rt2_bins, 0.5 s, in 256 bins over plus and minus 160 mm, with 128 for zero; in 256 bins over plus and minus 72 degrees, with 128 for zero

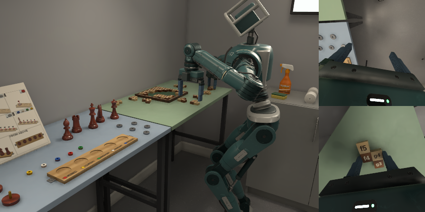R 286 -549 824, 1 0 -100, -73 69 -1, 59. L 266 439 1013, 0 1 -100, -86 50 0, 110. Base. Camera 23 1690 1373, 28 -91 -31, -95 -30 2

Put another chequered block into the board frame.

0 142 141 150 128 128 141 145 128 128 128 128 128 128 0 128 128 128
